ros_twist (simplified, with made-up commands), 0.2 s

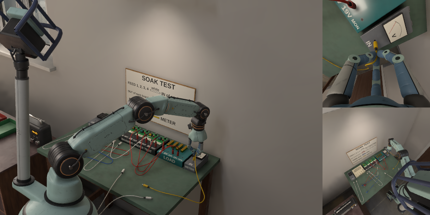R 604 -265 111, 0 0 -100, 50 -87 0, 2, tips 0 -8 146, 10 5 148, -7 4 146. Base. Camera -752 -960 1131, 74 51 -45, 58 -81 3

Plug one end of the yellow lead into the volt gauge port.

twist: {linear: {x: -0.005, y: -0.002, z: -0.023}, angular: {x: 0.00, y: 0.00, z: 0.00}}
gripper: {position: 0.000}
thumb: {thumb_x: 0.000, thumb_y: 0.000, thumb_z: 0.000}
index: {index_x: 0.000, index_y: 0.000, index_z: 0.000}
middle: {middle_x: 0.000, middle_y: 0.000, middle_z: 0.000}
cmd_vel: {linear: {x: 0.000, y: 0.000}, angular: {z: 0.00}}
